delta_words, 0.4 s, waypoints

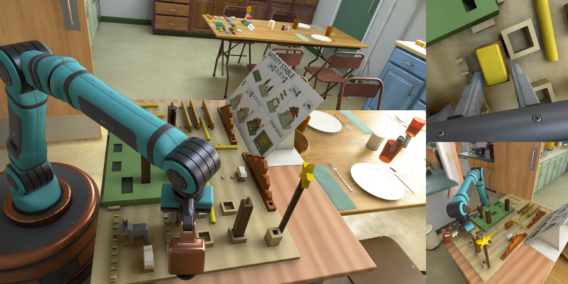R 5 566 430, -2 98 21, 100 0 6, 37. Base. Camera 1530, 8 60 80, 99 -14 0

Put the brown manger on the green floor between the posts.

R up 6 close 37 B500500500
